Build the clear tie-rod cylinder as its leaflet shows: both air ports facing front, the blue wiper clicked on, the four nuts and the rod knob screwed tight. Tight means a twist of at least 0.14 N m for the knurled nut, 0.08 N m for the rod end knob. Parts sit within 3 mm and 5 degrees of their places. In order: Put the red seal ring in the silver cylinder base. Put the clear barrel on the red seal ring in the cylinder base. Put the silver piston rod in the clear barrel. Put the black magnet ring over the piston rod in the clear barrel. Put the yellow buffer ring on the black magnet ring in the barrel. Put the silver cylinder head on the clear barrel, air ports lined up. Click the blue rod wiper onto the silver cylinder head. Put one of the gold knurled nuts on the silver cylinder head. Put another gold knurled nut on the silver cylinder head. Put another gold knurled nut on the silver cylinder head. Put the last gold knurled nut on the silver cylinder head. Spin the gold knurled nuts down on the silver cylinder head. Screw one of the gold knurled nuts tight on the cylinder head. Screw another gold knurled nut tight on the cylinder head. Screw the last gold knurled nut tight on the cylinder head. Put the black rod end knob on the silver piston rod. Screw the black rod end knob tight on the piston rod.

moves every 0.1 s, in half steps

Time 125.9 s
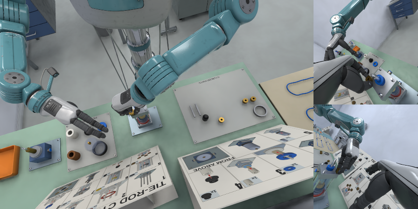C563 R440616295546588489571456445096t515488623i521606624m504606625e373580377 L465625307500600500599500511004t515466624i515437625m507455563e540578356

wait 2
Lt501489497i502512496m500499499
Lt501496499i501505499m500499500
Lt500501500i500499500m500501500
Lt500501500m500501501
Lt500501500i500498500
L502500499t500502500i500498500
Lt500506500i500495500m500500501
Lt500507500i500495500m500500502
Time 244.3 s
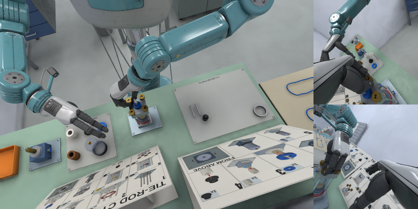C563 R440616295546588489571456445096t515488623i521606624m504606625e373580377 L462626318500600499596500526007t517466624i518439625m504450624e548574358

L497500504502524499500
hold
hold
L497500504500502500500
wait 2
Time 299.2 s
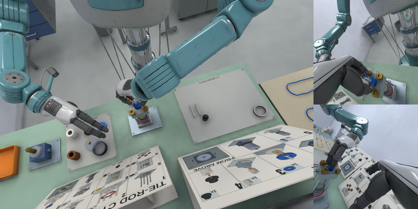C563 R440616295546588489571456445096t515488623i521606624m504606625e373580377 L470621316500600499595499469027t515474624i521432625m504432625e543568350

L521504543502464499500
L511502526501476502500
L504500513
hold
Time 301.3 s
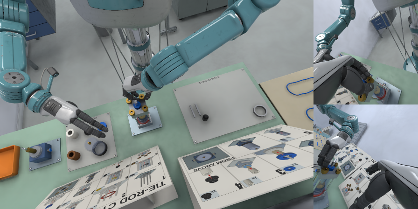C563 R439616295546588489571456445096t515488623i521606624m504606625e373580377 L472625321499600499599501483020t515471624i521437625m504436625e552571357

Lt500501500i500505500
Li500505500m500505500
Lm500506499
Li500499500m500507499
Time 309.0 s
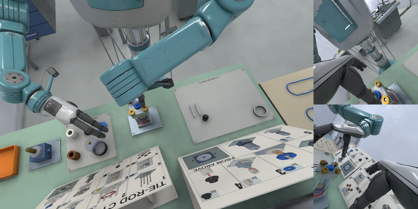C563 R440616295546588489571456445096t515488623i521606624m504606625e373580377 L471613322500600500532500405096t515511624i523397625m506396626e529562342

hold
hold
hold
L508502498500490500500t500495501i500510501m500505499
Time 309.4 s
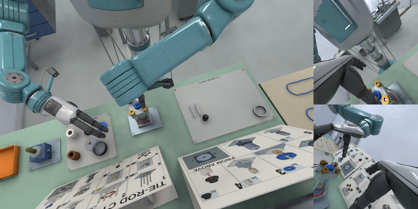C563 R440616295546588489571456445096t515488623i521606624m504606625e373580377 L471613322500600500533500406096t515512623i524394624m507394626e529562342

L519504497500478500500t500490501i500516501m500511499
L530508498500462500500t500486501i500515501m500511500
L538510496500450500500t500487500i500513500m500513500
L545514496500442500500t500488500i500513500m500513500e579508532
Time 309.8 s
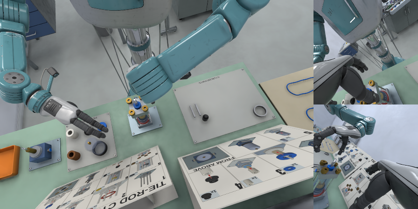C563 R440616295546588489571456445096t515488623i521606624m504606625e373580377 L478615321500600500559500419070t515496624i524414625m507409625e539564346

L547514495500438500500t500488500i500512500m500512500e581504538
L547514495500438500500t500487500i500505500m500512500
L546514493500438500500t500489500i500505500m500511500
L546514493500438500500t500498500i500503500m500501500
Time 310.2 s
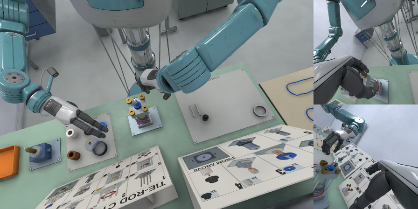C563 R440616295546588489571456445096t515488623i521606624m504606625e373580377 L488618320500600500588500453044t515483624i524423625m507423625e554564354

L547514495500438500500t501491499i499509499m500504499
L547514495500440500500t500498500i500502500m500502500
L547514495498440501500t500493499i500503500m500506499
L547512495498438501500t500502500i500497500m500501500
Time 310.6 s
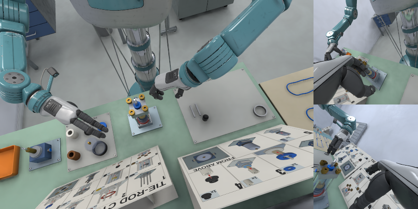C563 R440616295546588489571456445096t515488623i521606624m504606625e373580377 L498621318501600500600499496036t515478624i524428625m507426625e567563365

L547512495500438500500i500498500
L546514493501438502500m500499501
L546514493500438500500
L547514495500438500500
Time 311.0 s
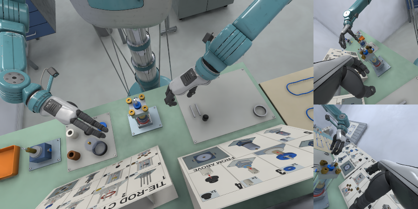C563 R440616295546588489571456445096t515488623i521606624m504606625e373580377 L507624317501600500592499540040t515481624i524426625m507426625e576560374

L547514495500440500500
L546514493498438501500
L546512493498438501500
L546514493500438500500
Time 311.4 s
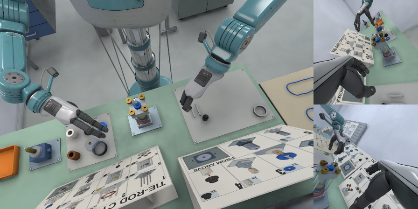C563 R440616295546588489571456445096t515488623i521606624m504606625e373580377 L517627316500600500566500575040t515481624i524426625m507426625e581557382

L547514495500438500500
L547516495500438500500
L547520495500438500500
L544540494500442500500e492528515
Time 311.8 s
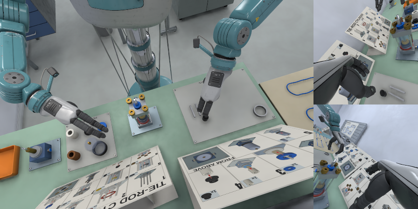C563 R440616295546588489571456445096t515488623i521606624m504606625e373580377 L527631315500600500527500596040t515481624i524426625m507426625e583559387

L540562491499448498500
L526582494499466498500
L511588499500484500500
L501570502
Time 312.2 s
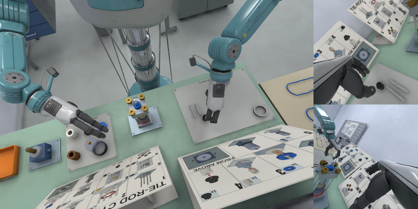C563 R440616295546588489571456445096t515488623i521606624m504606625e373580377 L531647314500600501507499600040t515481624i524426625m507426625e578569389

L498544501
L500520500
L500508500
hold
hold
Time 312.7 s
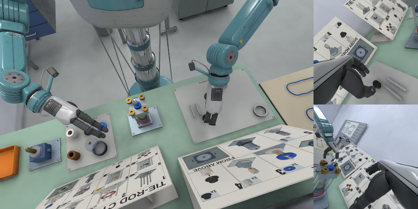C563 R440616295546588489571456445096t515488623i521606624m504606625e373580377 L531651314500600500507500600040t515481624i524426625m507426625e575572390

hold
L499512503
L500528504
L498542505
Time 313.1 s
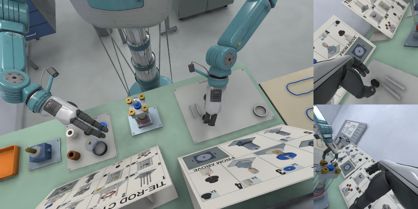C563 R440616295546588489571456445096t515488623i521606624m504606625e373580377 L531655315500600500507500600040t515481624i524426625m507426625e574574390

L497544504
L498538501
L500526500
L500512500
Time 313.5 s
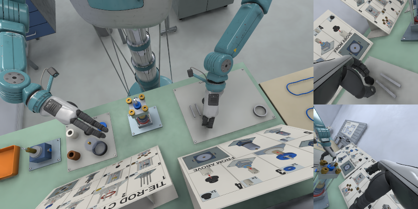C563 R440616295546588489571456445096t515488623i521606624m504606625e373580377 L531662315500600500507500600040t515481624i524426625m507426625e571578391

hold
L500500500
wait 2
Lt500495500i500504500m500505500
hold
Li500504500m500505500
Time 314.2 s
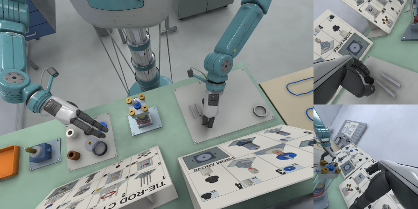C563 R440616295546588489571456445096t515488623i521606624m504606625e373580377 L531662315500600500507500600032t515477624i524429625m507430625e571578391

Lt500496500i500504500m500505500
Li500504500m500505500
Lt500497500i500504500m500505500
Lt500497500i500504500m500506500
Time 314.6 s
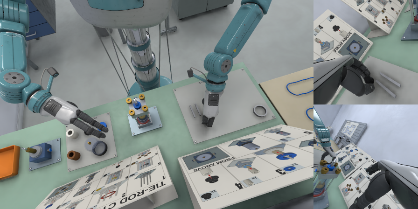C563 R440616295546588489571456445096t515488623i521606624m504606625e373580377 L531662315500600500507500600024t516473624i524434625m507436626e571578391

Lt500497500i500504500m500506500
Lt499497500i500504500m500506500
Lt499501500i500504500m500501499
Li500504500m500500499
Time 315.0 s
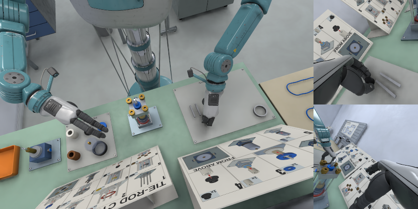C563 R440616295546588489571456445096t515488623i521606624m504606625e373580377 L531662315500600500507500600019t515473624i524439625m507439626e571578391

Li500504500
Li500505500
Lt500498500i500501500
Lt501490498i499503499m500504499
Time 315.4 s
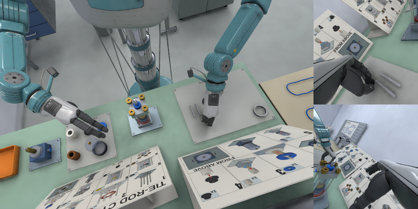C563 R440616295546588489571456445096t515488623i521606624m504606625e373580377 L531662315500600500507500600019t515474624i524441626m507439625e571578391

Lt502486497i499504498m499506498
hold
Lt502485496i499507497m499507497
Lt501483495i498508497m500508497
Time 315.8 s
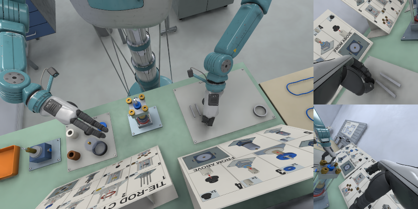C563 R440616295546588489571456445096t515488623i521606624m504606625e373580377 L531662315500600500507500600015t515471624i524441625m506440625e571578391

hold
Lt501482495i498509497m500509497
hold
hold
L497484499
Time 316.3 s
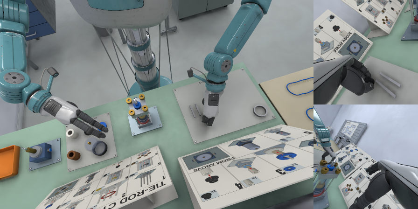C563 R440616295546588489571456445096t515488623i521606624m504606625e373580377 L531662315500600500507500600015t515471624i523441625m506441625e571578391

L490466498
L468450498500496500500
L440440501500494500500e495502489
L420434500500494500500e482512482
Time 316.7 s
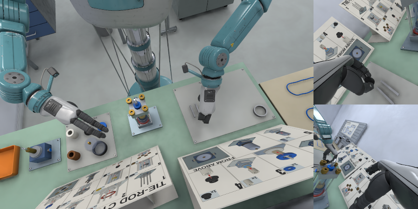C563 R440616295546588489571456445096t515488623i521606624m504606625e373580377 L525652315500600500505500600015t515471624i523441625m506441626e571577390

L410432498500494500500e470522477
L407430497500494500500i499509497m499509496e459528471
L408430499500492500500e451530469
L412430499500492500500t502480494i498510497m499510495
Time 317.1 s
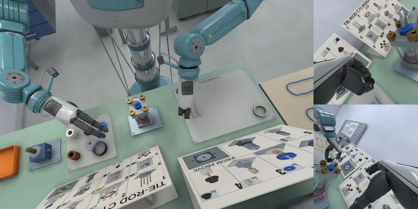C563 R440616295546588489571456445096t515488623i521606624m504606625e373580377 L506638314500600500500500600015t515471624i524441625m506441626e563582384

L415428500500494500500t502478492i498511496m500512494
L416428502500494500500t501483495i498509497m500509496
L417430504502494499500
L414432503502492499500
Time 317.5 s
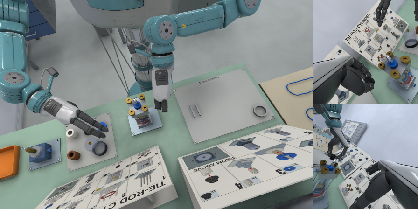C563 R440616295546588489571456445096t515488623i521606624m504606625e373580377 L488623315500600500495500600014t515471624i524441625m506441625e550588376

L415432500500492500500
L420438500500494500500e417500450
L430450499500496500500t501480493i498510496m500510495
L454478498500496500500t501481494i498509497
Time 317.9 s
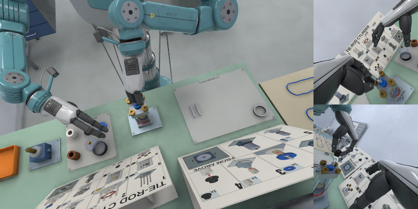C563 R440616295546588489571456445096t515488623i521606624m504606625e373580377 L472610315500600500490500600014t515471624i524441625m506441625e532588366

L478506500t501482495m500509496
L494514501
hold
hold
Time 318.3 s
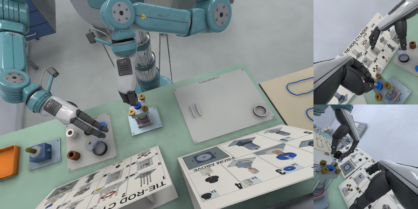C563 R440616295546588489571456445096t515488623i521606624m504606625e373580377 L469611315500600500489500599015t515471624i523442625m507441625e529589366

hold
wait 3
L499502498
L499508498
L500510500
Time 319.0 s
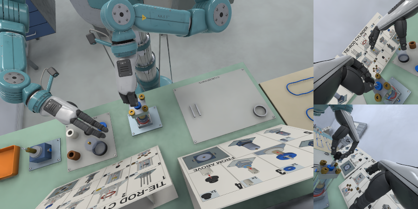C563 R440616295546588489571456445096t515488623i521606624m504606625e373580377 L468612314500600500489500599015t515471624i523442625m507441625e529589366

L501512502
L502512499
L502512499
L500512500
